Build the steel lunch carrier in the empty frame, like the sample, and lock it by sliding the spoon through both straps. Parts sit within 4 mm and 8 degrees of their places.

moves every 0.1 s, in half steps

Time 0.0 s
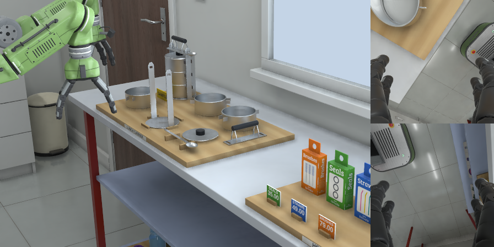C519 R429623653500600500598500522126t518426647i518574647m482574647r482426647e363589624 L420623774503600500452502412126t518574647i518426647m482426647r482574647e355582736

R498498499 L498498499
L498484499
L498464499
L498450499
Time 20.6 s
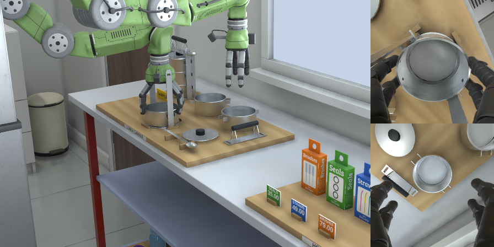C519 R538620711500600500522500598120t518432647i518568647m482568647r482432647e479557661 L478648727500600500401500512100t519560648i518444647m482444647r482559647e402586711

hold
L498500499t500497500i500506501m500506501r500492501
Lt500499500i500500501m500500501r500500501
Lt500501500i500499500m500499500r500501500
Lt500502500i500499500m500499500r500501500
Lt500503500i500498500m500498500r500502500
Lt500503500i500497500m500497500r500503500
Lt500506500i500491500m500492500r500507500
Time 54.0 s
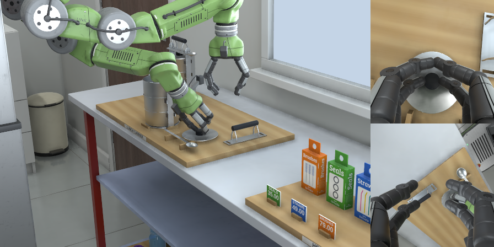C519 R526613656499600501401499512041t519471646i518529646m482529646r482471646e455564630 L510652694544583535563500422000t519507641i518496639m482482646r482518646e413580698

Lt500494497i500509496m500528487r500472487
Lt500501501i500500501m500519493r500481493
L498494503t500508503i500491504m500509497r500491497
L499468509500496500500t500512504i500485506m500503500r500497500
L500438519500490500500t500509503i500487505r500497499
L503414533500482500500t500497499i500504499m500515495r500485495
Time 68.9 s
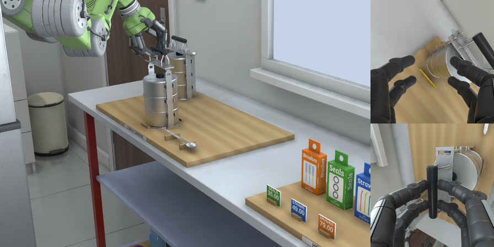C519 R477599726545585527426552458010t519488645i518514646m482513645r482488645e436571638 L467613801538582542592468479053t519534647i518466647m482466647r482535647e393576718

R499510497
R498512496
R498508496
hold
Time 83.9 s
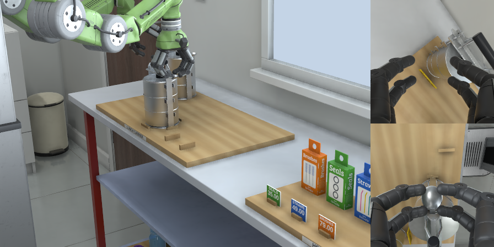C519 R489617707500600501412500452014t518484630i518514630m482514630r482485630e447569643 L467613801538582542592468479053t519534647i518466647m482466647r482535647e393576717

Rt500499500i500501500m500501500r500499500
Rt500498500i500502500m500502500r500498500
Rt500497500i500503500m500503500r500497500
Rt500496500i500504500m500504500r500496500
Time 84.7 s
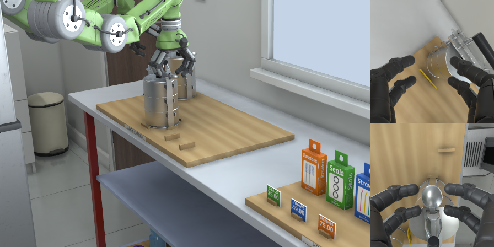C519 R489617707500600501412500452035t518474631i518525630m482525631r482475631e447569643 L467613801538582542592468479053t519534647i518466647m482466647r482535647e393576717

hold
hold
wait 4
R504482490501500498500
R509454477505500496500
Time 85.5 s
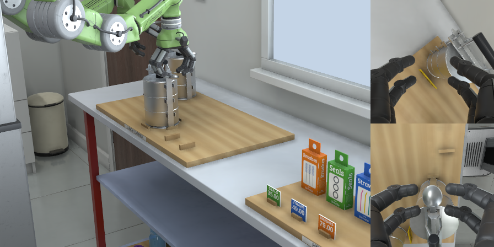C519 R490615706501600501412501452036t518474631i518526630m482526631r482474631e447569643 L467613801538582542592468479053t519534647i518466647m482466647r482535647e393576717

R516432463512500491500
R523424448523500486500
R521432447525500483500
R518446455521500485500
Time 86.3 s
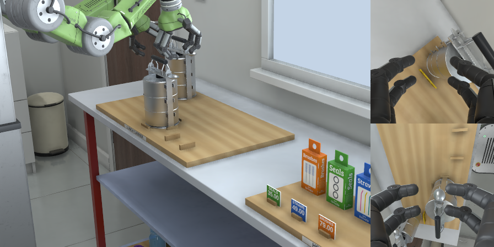C519 R496597695513597520414522454036t518474631i518526630m482526631r482474631e440568630 L467613801538582542592468479053t519534647i518466647m482466647r482535647e393576718

hold
R497498498
hold
hold
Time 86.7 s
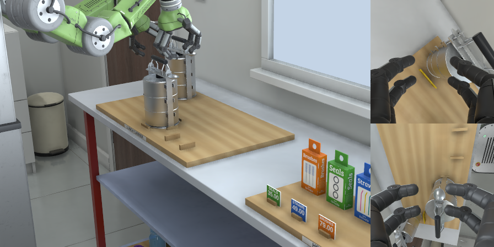C519 R495597695513597521414522454036t518474631i518526630m482526631r482474631e440568630 L467613801538582542592468479053t519534647i518466647m482466647r482535647e393576717

R497500498
hold
hold
hold
hold
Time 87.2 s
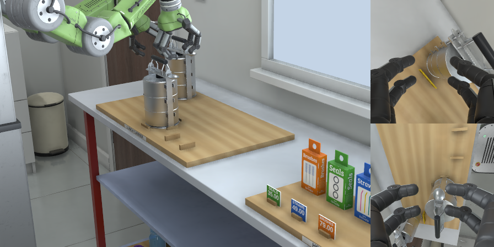C519 R495597695513597521414522454036t518474631i518526630m482526631r482474631e440568630 L467613801538582542592468479053t519534647i518466647m482466647r482535647e393576718

hold
hold
hold
R498500499
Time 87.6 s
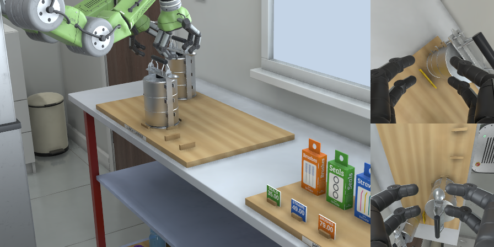C519 R495597695513597521414522454036t518474631i518526630m482526631r482474631e440568630 L467613801538582542592468479053t519534647i518466647m482466647r482535647e393576718

hold
hold
hold
hold
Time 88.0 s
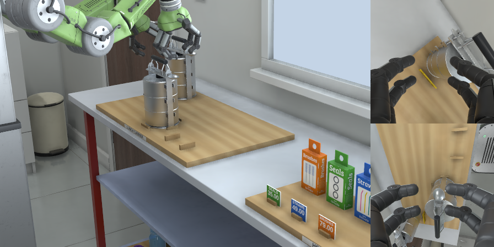C519 R495597695513597521414522454036t518474631i518526630m482526631r482474631e440568630 L467613801538582542592468479053t519534647i518466647m482466647r482535647e393576718

done
